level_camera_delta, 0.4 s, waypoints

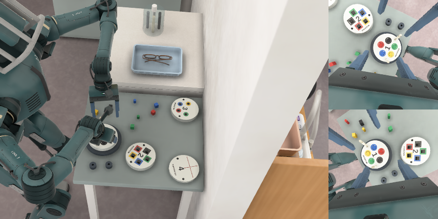R -136 1399 900, 14 91 39, 95 -1 -32, 80. L -138 1400 1004, 7 91 -41, -99 1 -13, 80. Base. Camera 2347, 5 80 60, 100 -7 0

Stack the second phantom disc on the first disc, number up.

R594555444501545500500 L619541460501536501500 B500500500
